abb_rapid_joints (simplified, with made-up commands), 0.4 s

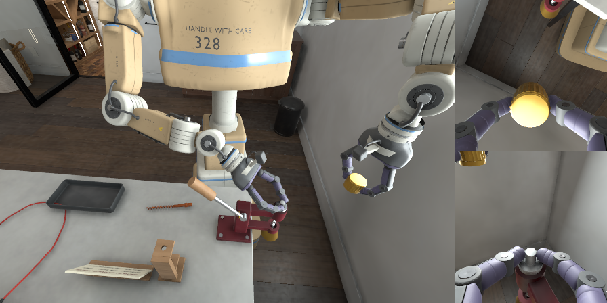R joints 36 9 -64 85 -13 -28 130, 464 103 169, 53 72 -45, 80 -60 0, 12, tips 0 -15 146, 0 13 146. L joints 107 24 -116 76 -75 19 162, 466 270 243, 0 0 -100, -94 -35 0, 31, tips 0 23 145, 0 -24 146. Torso joints 627. Base. Camera 724 -80 619, -71 11 -70, 11 99 4
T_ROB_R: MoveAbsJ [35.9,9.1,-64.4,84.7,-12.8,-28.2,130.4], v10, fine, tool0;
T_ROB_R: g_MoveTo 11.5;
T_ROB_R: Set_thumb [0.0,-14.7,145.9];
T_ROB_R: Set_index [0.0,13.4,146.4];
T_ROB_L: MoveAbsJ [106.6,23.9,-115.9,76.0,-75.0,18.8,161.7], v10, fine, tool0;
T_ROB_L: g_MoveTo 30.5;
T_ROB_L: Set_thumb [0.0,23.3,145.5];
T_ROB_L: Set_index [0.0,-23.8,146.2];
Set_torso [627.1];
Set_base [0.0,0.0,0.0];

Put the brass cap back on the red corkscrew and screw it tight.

T_ROB_R: MoveAbsJ [34.5,15.9,-64.3,97.9,-14.2,-34.2,134.0], v150, fine, tool0;
T_ROB_R: g_MoveTo 32.3;
T_ROB_R: Set_thumb [0.0,-24.7,146.0];
T_ROB_R: Set_index [0.0,23.9,146.4];
T_ROB_L: MoveAbsJ [103.2,12.9,-112.2,71.5,-75.7,17.9,170.1], v200, fine, tool0;
T_ROB_L: g_MoveTo 16.0;
T_ROB_L: Set_thumb [0.0,-8.4,129.6];
T_ROB_L: Set_index [0.0,22.1,118.2];
Set_base [0.2,0.1,0.0];
